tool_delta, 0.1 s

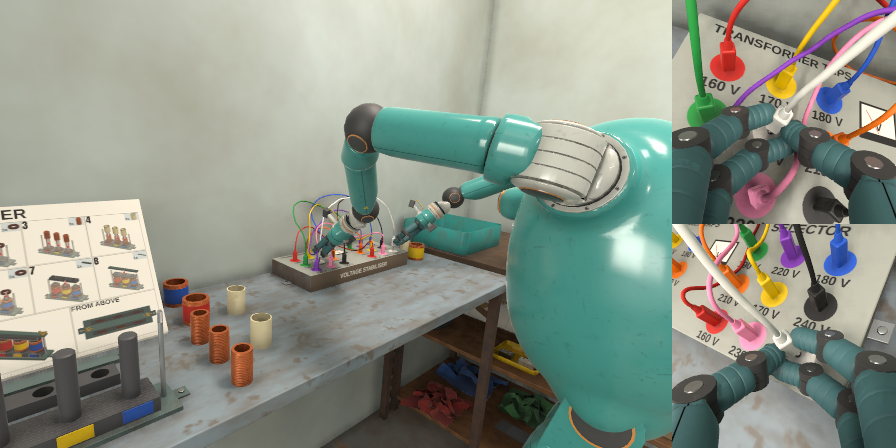R 229 320 1277, -74 67 3, 30 29 91, 0, tips 0 -8 144, 12 12 147, -12 -1 142. L -22 323 1116, -46 67 58, 60 -25 76, 0, tips 0 6 143, 12 -14 147, -12 1 143. Base. Camera 411, 1 21 98, 100 -5 0

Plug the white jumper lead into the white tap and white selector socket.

R494503505t500512495i500480491m500496498 L493498506500500500500t500476484i500525487m500514492
